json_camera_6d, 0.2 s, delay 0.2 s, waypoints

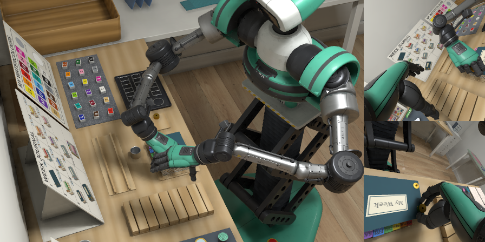R -48 136 2003, -2 72 69, 96 21 -19, 24, tips 15 28 124, 24 68 125, 6 66 125, -10 41 62, -22 39 56. L -20 145 1776, -21 64 74, 93 36 -5, 96, tips 15 12 123, 21 -106 124, 4 -106 125, -13 -107 122, -28 -104 102. Base. Camera 1553, 1 -71 -70
{"right": {"position": [-0.048, 0.136, 2.003], "rotation": [0.286, -0.657, 0.697, 0.958, 0.211, -0.194], "gripper": 0.024, "thumb": [0.015, 0.028, 0.124], "index": [0.024, 0.068, 0.125], "middle": [0.006, 0.066, 0.125], "ring": [-0.010, 0.041, 0.062], "little": [-0.022, 0.039, 0.056]}, "left": {"position": [-0.020, 0.145, 1.776], "rotation": [0.298, -0.675, 0.675, 0.930, 0.364, -0.047], "gripper": 0.096, "thumb": [0.015, 0.012, 0.123], "index": [0.021, -0.106, 0.124], "middle": [0.004, -0.106, 0.125], "ring": [-0.013, -0.107, 0.122], "little": [-0.028, -0.104, 0.102]}, "base": [0.000, 0.000, 0.000]}

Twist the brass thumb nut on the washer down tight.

{"right": {"position": [-0.046, 0.135, 2.001], "rotation": [-0.046, -0.693, 0.720, 0.999, -0.023, 0.042], "gripper": 0.025, "thumb": [0.016, 0.028, 0.124], "index": [0.024, 0.067, 0.125], "middle": [0.006, 0.067, 0.125], "ring": [-0.010, 0.040, 0.066], "little": [-0.021, 0.039, 0.059]}, "left": {"position": [-0.020, 0.145, 1.776], "rotation": [0.298, -0.675, 0.675, 0.930, 0.365, -0.046], "gripper": 0.096, "thumb": [0.015, 0.012, 0.123], "index": [0.021, -0.106, 0.124], "middle": [0.004, -0.106, 0.125], "ring": [-0.013, -0.107, 0.122], "little": [-0.028, -0.104, 0.102]}, "base": [0.000, 0.000, 0.001]}
